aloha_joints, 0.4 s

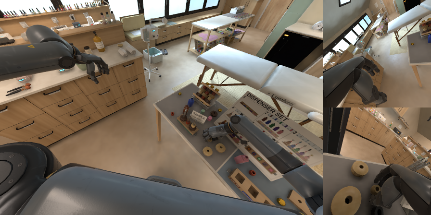R joints 12 54 -33 95 90 -68 -81, 442 -260 883, 0 0 -100, -12 99 0, 36, tips 17 21 124, 26 73 125, 6 73 125, -15 73 121. L joints 77 116 -81 128 85 -44 32, 520 391 1244, 0 0 -100, -100 8 0, 62, tips 16 -7 124, 27 -86 125, 6 -86 124, -16 -86 121. Torso joints 832. Base. Camera 124 13 1579, 60 10 -79, 17 -99 0
[1.348, 2.028, -1.415, 2.236, 1.491, -0.776, 0.562, 0.65, 0.016, -0.007, 0.124, 0.027, -0.086, 0.125, 0.006, -0.086, 0.124, -0.016, -0.086, 0.121, 0.214, 0.934, -0.568, 1.655, 1.571, -1.194, -1.415, 0.37, 0.017, 0.021, 0.124, 0.026, 0.073, 0.125, 0.006, 0.073, 0.125, -0.015, 0.073, 0.121, 0.832, 0.000, 0.000, 0.000]

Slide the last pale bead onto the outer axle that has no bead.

[1.348, 2.028, -1.415, 2.236, 1.491, -0.776, 0.561, 0.65, 0.016, -0.007, 0.124, 0.027, -0.086, 0.125, 0.006, -0.087, 0.124, -0.016, -0.086, 0.121, 0.214, 0.934, -0.568, 1.655, 1.570, -1.194, -1.415, 0.21, 0.017, 0.029, 0.123, 0.025, 0.066, 0.124, 0.006, 0.068, 0.124, -0.014, 0.062, 0.120, 0.832, 0.000, 0.000, 0.000]
